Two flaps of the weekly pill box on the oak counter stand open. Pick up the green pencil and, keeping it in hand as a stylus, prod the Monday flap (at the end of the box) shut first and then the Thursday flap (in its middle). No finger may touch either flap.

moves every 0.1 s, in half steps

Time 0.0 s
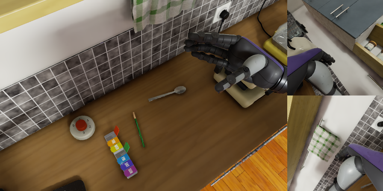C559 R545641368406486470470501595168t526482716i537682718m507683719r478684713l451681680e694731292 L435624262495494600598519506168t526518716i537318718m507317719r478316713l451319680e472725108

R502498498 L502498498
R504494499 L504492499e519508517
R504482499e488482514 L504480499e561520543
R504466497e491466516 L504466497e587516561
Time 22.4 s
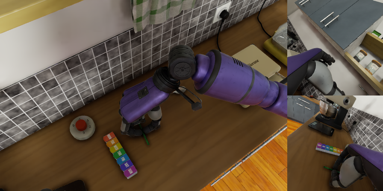C559 R496714339506599485403503476000t529566695i532598698m511579609r483575598l461573589e637669335 L435593261495494600598520506168t526519716i537318718m507317719r478316713l451319680e524707143

Ri498508500m500496513r500498506l501498505
Rt501497500m500497513r500497512l501497510
Rm500500510l501499506
R502496500t500496500i499504500m500502506r500500506l500500505
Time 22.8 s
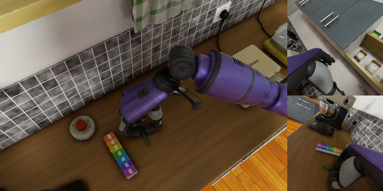C559 R496713339506599485403503476004t529561695i530606698m511575625r483571610l462570599e637669335 L435593261495494600598520506168t526519716i537318718m507317719r478316713l451319680e524707143

R502482500t500489501i498512499m500500504r500500504l501500503
R502466498t500489500m499501504r500500504l501500503
R504450497503500506500i499505500
R507446495508500509500r500499502l500499502
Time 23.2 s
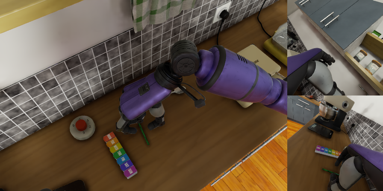C559 R496706339504599487403501476021t529549695i529617698m511576629r483571615l462570602e638667336 L435593261495494600598520506168t526519716i537318718m507317719r478316713l451319680e524707143

R513446492515502515500m500500501
R516448487520502521500i500498500l501499502
R521452484521502523500
R527456481521500523500
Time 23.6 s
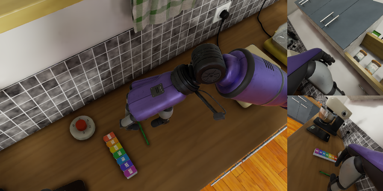C559 R498696338490599501403490478021t529549695i529616698m511576630r483570615l463569604e650668337 L435593261495494600598520506168t526519716i537318718m507317719r478316713l451319680e523707143

R531460480521500523500e546518487
R532464478518500521500
R530472478515500515500
R523480483512500512500
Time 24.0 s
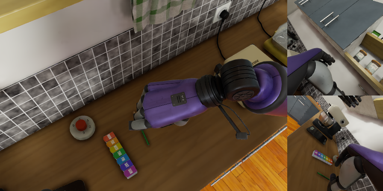C559 R503687334473595517406477476021t529549695i529616698m511576630r483570615l463569604e665671334 L435593261495494600598520506168t526519716i537318718m507317719r478316713l451319680e523707143

R513492492
hold
hold
hold
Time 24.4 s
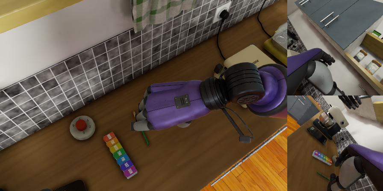C559 R504686334471594519406476475021t529549695i529616698m511576630r483570615l463569604e668671334 L435593261495494600598520506168t526519716i537318718m507317719r478316713l451319680e524707143

R504498497500500500500
R504498497
hold
hold
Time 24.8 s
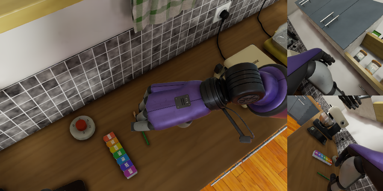C559 R505686334471594519406476475021t529549695i529616698m511576630r483570615l463569604e668671334 L435593261495494600598520506168t526519716i537318718m507317719r478316713l451319680e524707143

hold
hold
hold
hold
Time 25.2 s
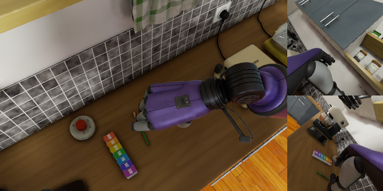C559 R505686334471594519406476475021t529549695i529616698m511576630r483570615l463569604e668671334 L435593261495494600598520506168t526519716i537318718m507317719r478316713l451319680e524707143

hold
hold
hold
hold
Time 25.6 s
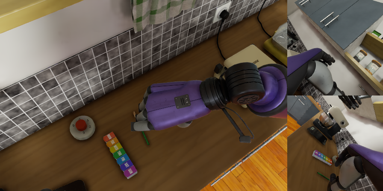C559 R505686334471594519406476475021t529549695i529616698m511576630r483570615l463569604e668671334 L435593261495494600598520506168t526519716i537318718m507317719r478316713l451319680e524707143

done
